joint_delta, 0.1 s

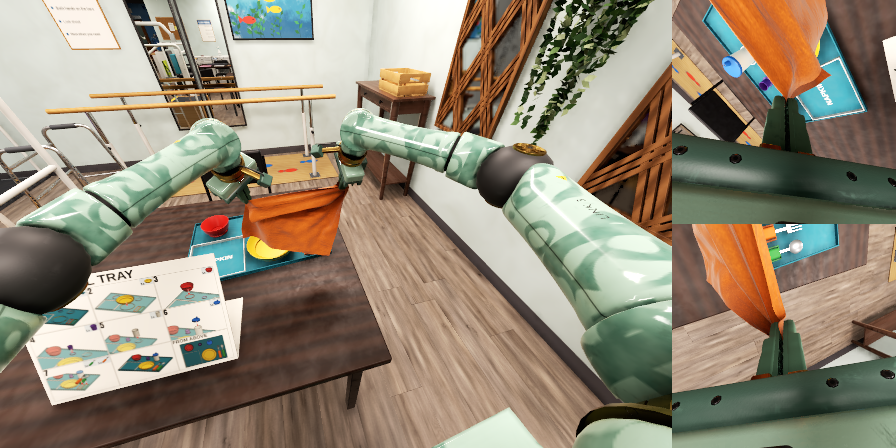R joints 96 30 -89 66 97 -82 -26, 686 -227 338, 46 1 -89, 89 -3 46, 2. L joints 91 3 -76 46 86 -89 112, 695 47 341, 47 -4 -88, -58 74 -34, 2. Torso joints 376. Base. Head -18 40. Camera 134 -27 677, 73 -24 -64, -31 -95 0

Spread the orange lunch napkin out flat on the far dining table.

R501501495498493494506498 L501504497500498492501498 B500500500
